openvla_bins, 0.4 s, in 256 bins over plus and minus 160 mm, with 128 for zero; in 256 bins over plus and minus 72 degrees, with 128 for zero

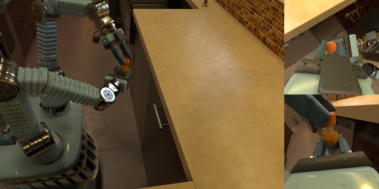R -77 -99 972, 31 -52 80, 94 27 -19, 42. L -72 -151 918, 48 83 28, -55 54 -64, 38. Camera 1441, 7 -73 -68

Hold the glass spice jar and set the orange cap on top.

128 128 128 128 128 128 89 127 134 133 128 128 128 1
